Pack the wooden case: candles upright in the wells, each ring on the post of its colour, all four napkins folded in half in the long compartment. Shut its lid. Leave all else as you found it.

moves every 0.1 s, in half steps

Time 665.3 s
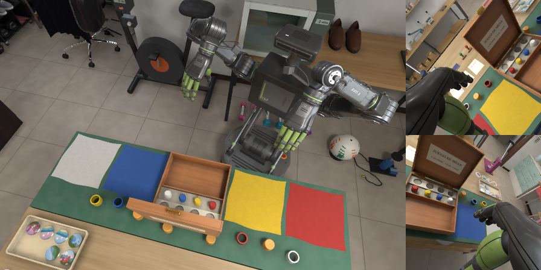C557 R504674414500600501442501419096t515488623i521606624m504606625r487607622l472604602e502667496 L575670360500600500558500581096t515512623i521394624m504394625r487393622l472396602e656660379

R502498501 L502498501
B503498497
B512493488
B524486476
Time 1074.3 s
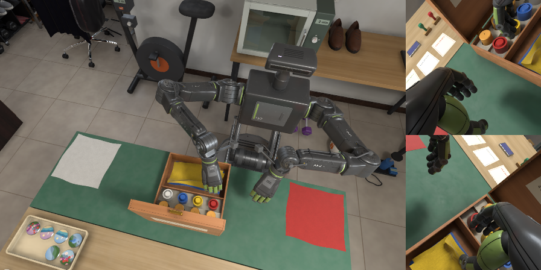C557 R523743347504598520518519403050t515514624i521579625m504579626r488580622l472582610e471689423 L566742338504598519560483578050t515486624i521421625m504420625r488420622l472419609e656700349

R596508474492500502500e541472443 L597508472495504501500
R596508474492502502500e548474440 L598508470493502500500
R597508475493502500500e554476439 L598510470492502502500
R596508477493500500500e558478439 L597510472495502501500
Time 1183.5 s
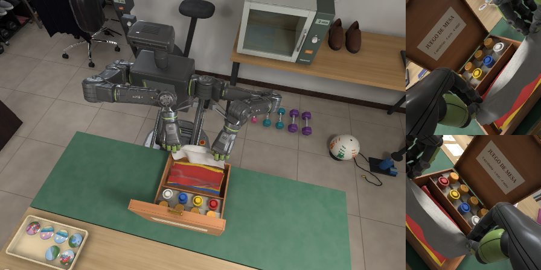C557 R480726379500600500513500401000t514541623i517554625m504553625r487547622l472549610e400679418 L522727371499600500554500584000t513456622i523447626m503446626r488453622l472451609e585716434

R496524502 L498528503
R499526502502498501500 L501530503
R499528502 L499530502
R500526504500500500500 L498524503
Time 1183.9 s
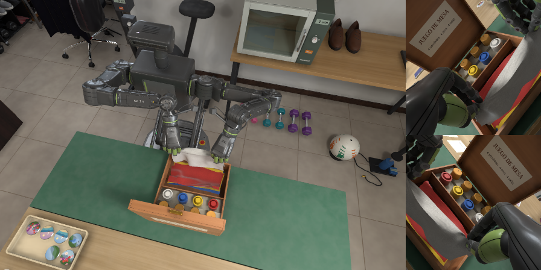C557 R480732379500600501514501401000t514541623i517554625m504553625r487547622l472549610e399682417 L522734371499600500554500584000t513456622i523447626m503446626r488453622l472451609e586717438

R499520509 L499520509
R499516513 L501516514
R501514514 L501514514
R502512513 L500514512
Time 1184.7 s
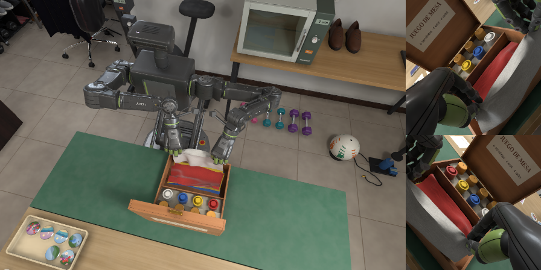C557 R480740382500600500513500401000t514541623i517554625m504553625r487547622l472549610e400685415 L522742374499600500554500584000t513456622i523447626m503446626r488453622l472451609e587718444

R495514490 L496516491
R497516493503500499500 L496516495503500499500
R498516499505500499500e502506497 L497516501505500499500
R499514502507500497500 L499514502507500500500
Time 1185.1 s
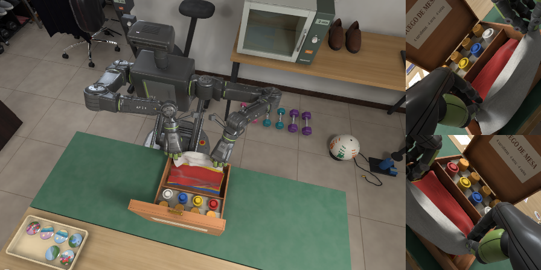C557 R480744381500600503513503401000t514541623i517554625m504553625r487547622l472549610e399687414 L522746373500600503554498584000t513456622i523447626m503446626r488453622l472451609e587718443

R499510502507500497500 L499510502505500499500
L497506501
R497500501
hold
hold
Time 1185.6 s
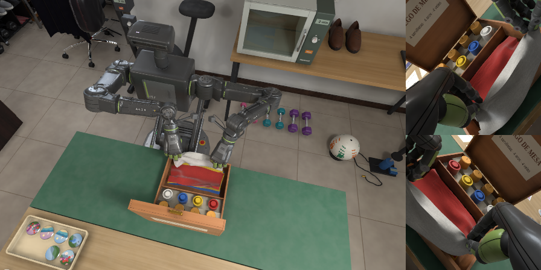C557 R480745381501600505513505401000t514541623i517554625m504553625r487547622l472549610e399688414 L522747373500600505554496584000t513456622i523447626m503446626r488453622l472451609e587718442

R498502499502500501500 L498500499504500500500
R496506495503500499500 L497504493508500498500
R495512490505500499500 L496510488514500497500
R493516484508500498500 L493514484516500496500
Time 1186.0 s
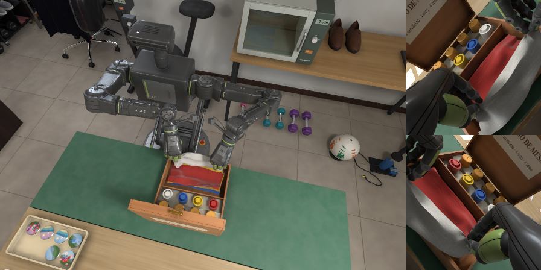C557 R480746380502600508513507401000t514541623i517554625m504553625r487547622l472549610e399689413 L522749372501599511554490583000t513456622i523447626m503446626r488453622l472451609e586718438

R494520482511500497500 L494514482518500494500
R494520482509500496500 L496514484518500494500
R494518480509500496500 L494516482519500495500
R494518480511500497500 L493516484519500495500
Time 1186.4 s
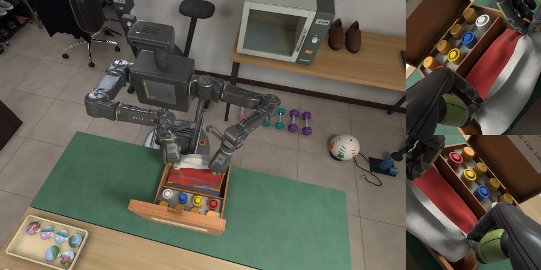C557 R479751375504599515514515402000t514541623i517554625m504553625r487547622l472549610e398694411 L521752368504597525554477581000t513456622i523447626m503446626r488453622l472451609e583717429

R492518479513500498500e505514496 L494514482519500495500e482492461
R494518480511500497500e506520494 L496512484519500495500
R494514482509500496500 L496508488514500497500
R495510490508500498500 L495508492509500496500
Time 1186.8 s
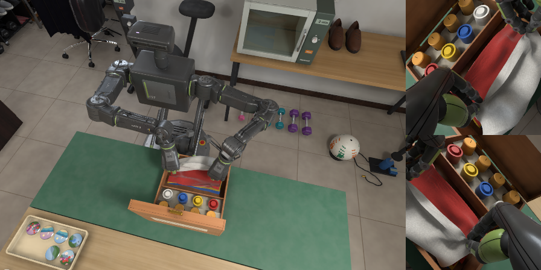C557 R478755371505597524514523404000t514541623i517554625m504554625r487547622l472549610e398699410 L520756365507592537553465577000t513456622i523447626m503446626r488453622l472451609e579716421

R498502496 Lt506473486
hold
R499498502 L501496503500500500500
L499496502
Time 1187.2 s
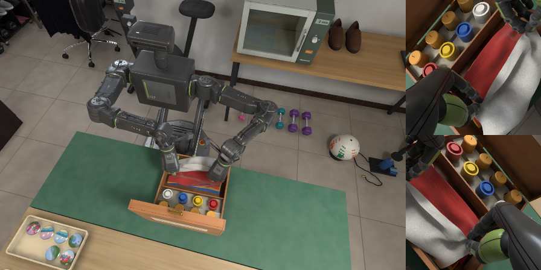C557 R478756370505596526514525404000t514541623i517554625m504554625r487547622l472549610e399700410 L520756364508591540552462576000t513456622i523447626m503446626r488453622l472451609e578716420

Li496520491
hold
R497500498 L498500499
R497502493497500501500 L498502496503500499500m502511495
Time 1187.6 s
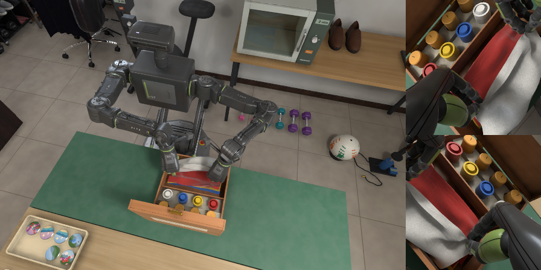C557 R478756370505596526514525404000t514541623i517554625m504554625r487547622l472549610e399700410 L520756364508591540553462576000t513456622i523447626m503446626r488453622l472451609e578716419

R496504488496500500500 L496502491
R493506484495500501500e502514497 L495504485503500499500
R493506481495500501500e503522495 L495504485503500499500
R494506482495500501500e506522494 L495504485503500499500
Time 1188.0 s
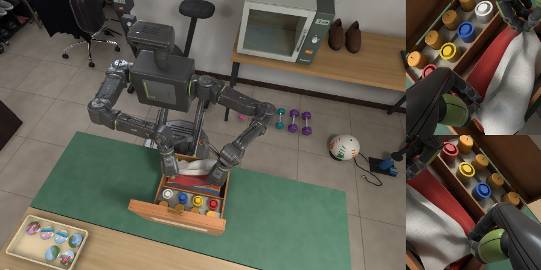C557 R477758366505597522514522403000t514541623i517554625m504554625r487547622l472549610e399703409 L519758361508590542552460575000t514456622i523447626m504446626r488453622l472451609e576716416

R494504482492500502500 L495502485
R494504482490500501500 L495500485
R494504482489500503500 L494502487
R494502482489500503500e504512498 L494500487
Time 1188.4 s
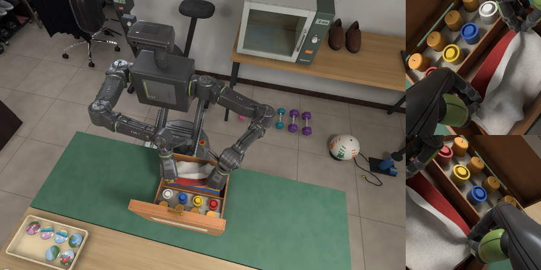C557 R476759362503599516513516402000t514541623i517554625m504553625r487547622l472549610e399705409 L519759357509590543552459575000t514456622i523447626m504446626r488453622l472451609e574716413

R497500486490500501500e502518497 L495500490
R496502491493500500500e502518497 L497498493
L498498499
hold
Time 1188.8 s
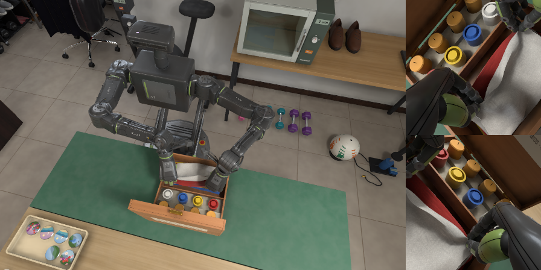C557 R475760359502599511513511401000t514541623i517554625m504553625r487547622l472549610e399708408 L518759356509590543552459575000t514456622i523447626m504446626r488453622l472451609e573716412

hold
hold
R498502503t505529486 L498498499
R499506506t504520491i503486494m501495497r500504500l500504500 Lt504482491i497513494m500506496r500496500l500496500
R500506504t502503498i504499498m500503499r500510501l499509500 Lt502499499i498498499m500498498r500489500l499489501
